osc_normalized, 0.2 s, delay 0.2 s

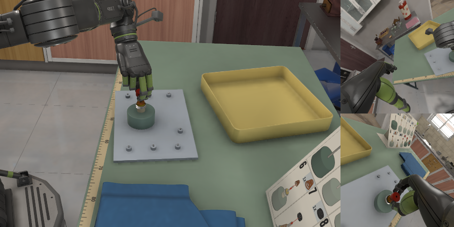R 502 -274 107, 0 1 -100, 8 -100 -1, 20, tips 16 28 124, 24 64 125, 6 62 125, -11 43 56, -22 42 51. L 426 37 321, 0 0 -100, -100 0 0, 96, tips 15 12 123, 21 -106 124, 4 -106 125, -13 -107 122, -28 -104 102. Base. Camera 242 -1106 674, 31 75 -59, 93 -36 4

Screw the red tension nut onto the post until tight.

[0.002, -0.001, 0.003, -0.002, 0.000, -0.634, 0.88, 0.000, 0.000, 0.000, 0.000, 0.000, 0.000, 0.000, 0.000, 0.000, 0.000, 0.000, 0.000, 0.000, 0.000, 0.000, 0.000, 0.000, 0.000, 0.000, 0.000, 0.000, -1.00, 0.000, 0.000, 0.000, 0.000, 0.000, 0.000, 0.000, 0.000, 0.000, 0.000, 0.000, 0.000, 0.000, 0.000, 0.000, 0.000, 0.000, 0.000]
